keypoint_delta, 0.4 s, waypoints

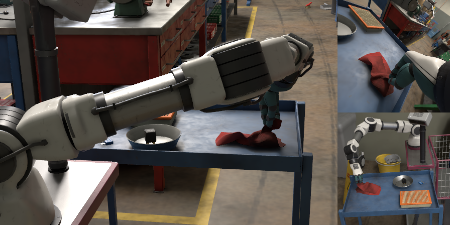R 243 507 1390, 0 100 0, -21 0 98, 0, tips 16 33 123, 21 45 124, 7 45 124, -13 47 121. Camera 576, -1 32 95, 100 3 0

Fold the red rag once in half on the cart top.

R493522498t502528488i498484492m498492496r500500500
